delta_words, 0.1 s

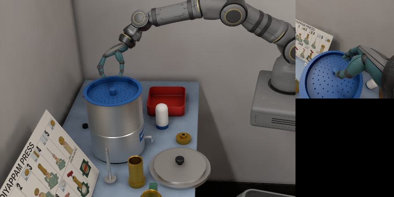R -160 730 1344, -3 87 -50, -100 0 6, 45, tips 12 11 104, 17 68 106, 4 68 105. Base. Camera 1780, -3 53 85, 100 5 0

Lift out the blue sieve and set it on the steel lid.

R down 11 near 3 close 6t500505500i500495499m500495500
